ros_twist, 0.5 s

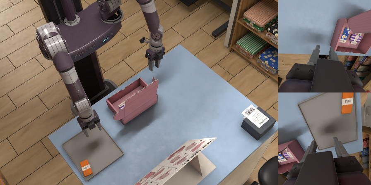R 498 -284 109, 9 -2 -100, -18 -98 0, 60. L 417 187 137, 9 -21 -97, 0 -98 21, 34. Base. Camera 1298 -513 1584, -46 31 -83, 63 77 -7

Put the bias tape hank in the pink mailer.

right_twist: {linear: {x: 0.139, y: -0.189, z: -0.023}, angular: {x: -0.02, y: -0.11, z: -0.15}}
right_gripper: {position: 0.060}
left_twist: {linear: {x: 0.000, y: -0.001, z: 0.000}, angular: {x: 0.00, y: 0.00, z: 0.00}}
left_gripper: {position: 0.034}
cmd_vel: {linear: {x: 0.000, y: 0.000}, angular: {z: 0.000}}
